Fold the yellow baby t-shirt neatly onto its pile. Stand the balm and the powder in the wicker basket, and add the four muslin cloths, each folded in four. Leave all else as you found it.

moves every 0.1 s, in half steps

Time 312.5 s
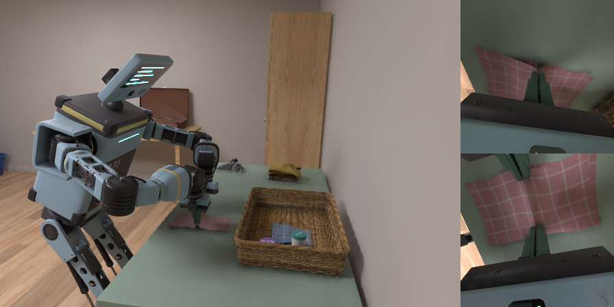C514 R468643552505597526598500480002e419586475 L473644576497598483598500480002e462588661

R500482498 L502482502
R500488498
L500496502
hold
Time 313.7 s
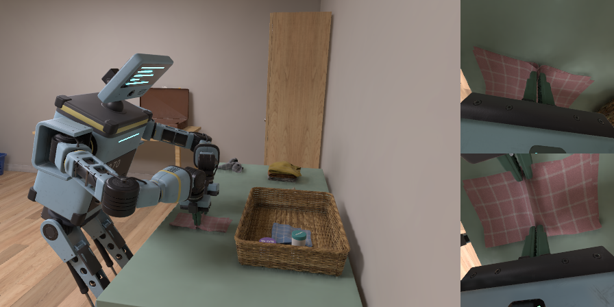C514 R468646552505597525598500481002e419587476 L473646576496599483598501481012e462590660

R500502500
hold
L500500498500500500514
hold
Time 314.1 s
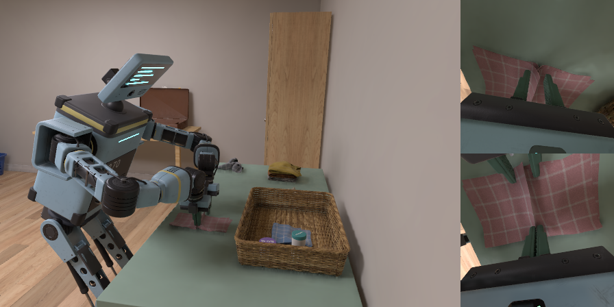C514 R468646552505597525598500481002e419587476 L473646576496599483598501481027e462590660

R500502500
hold
L500500502500500500513
hold
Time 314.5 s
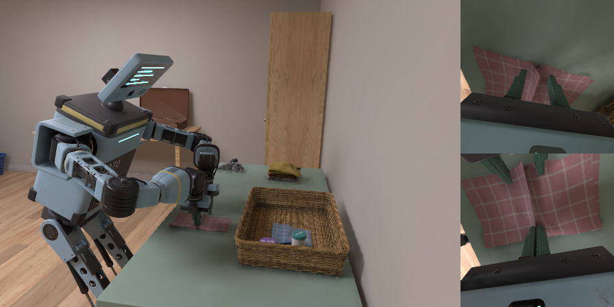C514 R468646552505597526598500481002e419587476 L473646576496599484598501481040e462590660

L500500500
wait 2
R500502500 L500502500
L500504500
R500504500 L500508500
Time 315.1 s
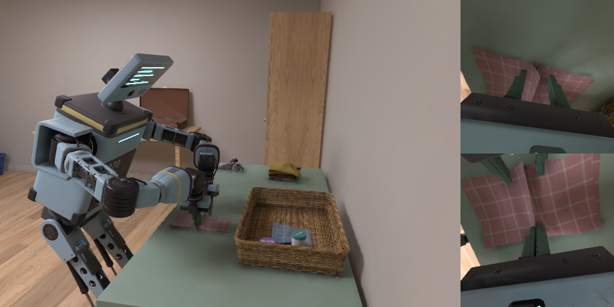C514 R468646552505597526598500481002e419587476 L473646576496599483598501481040e462590660

L500510500
R500504500 L500512500
R500504500 L500512500
hold
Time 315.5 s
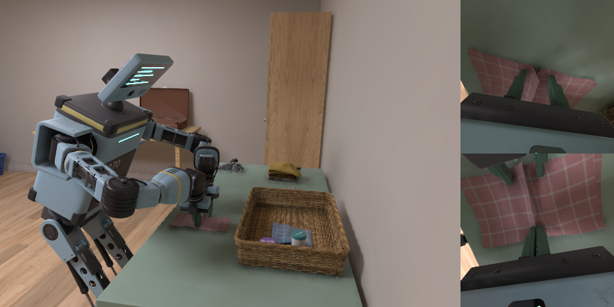C514 R468647552505597525598500481002e419588476 L473649576496599484598501481040e462591660

hold
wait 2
L500502500
L500504500
L500506498
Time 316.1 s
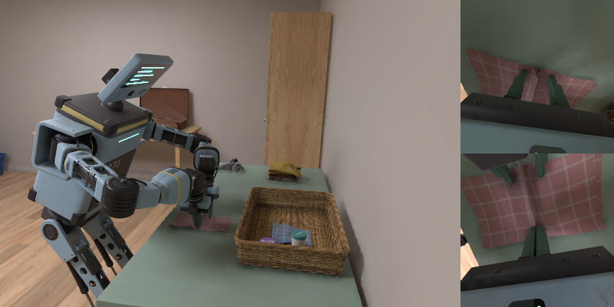C514 R468647552505597526598500481002e419588476 L473649576496599484598501481040e462591660

L500508498
hold
L498508500
L500508500500500500492
hold
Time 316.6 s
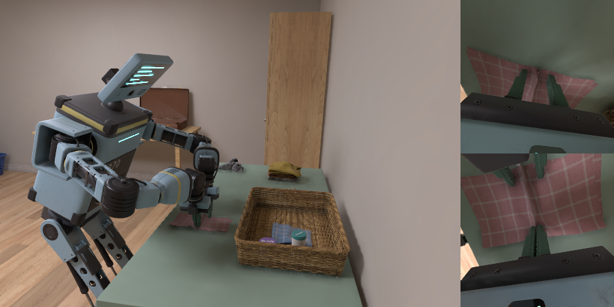C514 R468647552505597525598500481002e419588476 L473649575497599483598500481033e461592660

L498506500
hold
L500506500500500500495
hold
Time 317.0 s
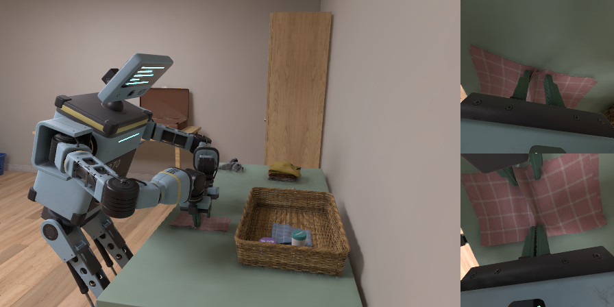C514 R468647552505597526598500481002e419588476 L473649575497599483598500481028e461592660

hold
hold
L500506502500500500493
hold
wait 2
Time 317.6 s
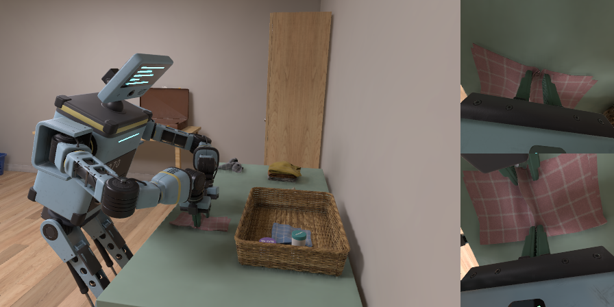C514 R468647552505597526598500481002e419588476 L473649575497598483598500481021e461592660

L500508500500500502495
hold
L498506502
hold
L500508502500500500493
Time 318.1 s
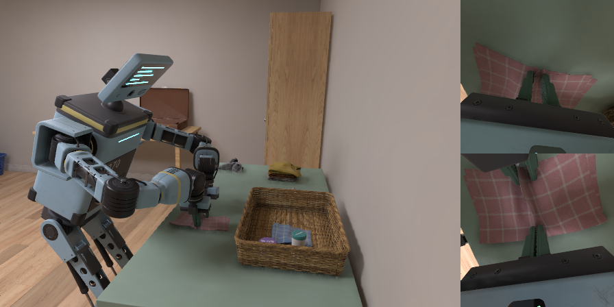C514 R468647552505597526598500481002e419588476 L473649575496598483598501481016e461592660

hold
L498506502
hold
L500508500502500500497
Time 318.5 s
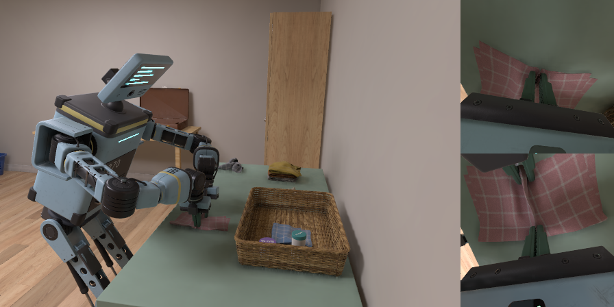C514 R468647552505597526598500481002e419588476 L473649575496598483598500481009e461592660

hold
L500506502500500500503
hold
L500506502500500500495
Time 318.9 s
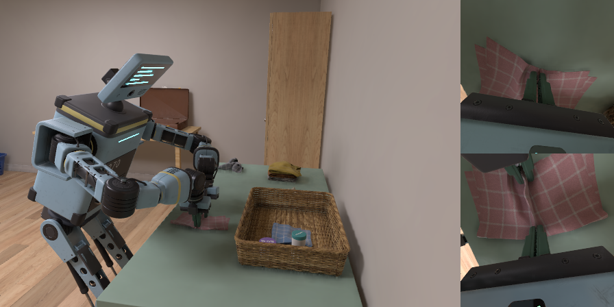C514 R468647552505597526598500481002e419588476 L473649575497598483598500481005e461592660

hold
hold
L500508502
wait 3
L498506502
hold
hold
L500502500
L500504502
hold
L500502502
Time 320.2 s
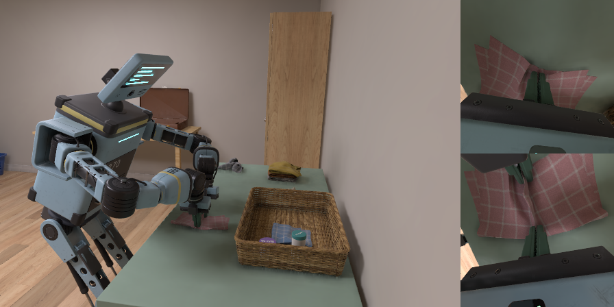C514 R468647552505597526598500481002e419588476 L473649576497598483598500481003e461592660

L500500502
hold
hold
L500498500
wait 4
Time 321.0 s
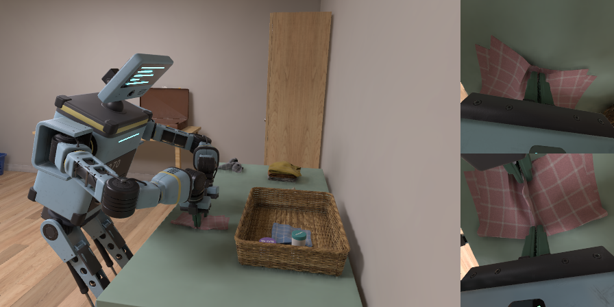C514 R468647552505597526598500481002e419588476 L473649576497598483598500481003e461592660

R500494500 L500496500
R500486500 L500492500
R502478500498500498500 L502486500
R500474500 L500482500
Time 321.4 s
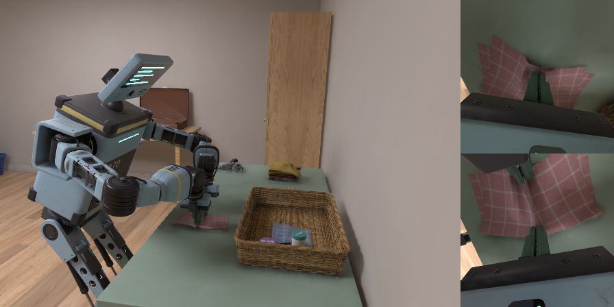C514 R469644552506597525598499481002e419586476 L473647576497598483598500481003e462591660

R500472502 L500478500
R500470500 L500474502
R502464500500500498500 L502468500500500498500
R504456499499500496500 L502462500499500496500
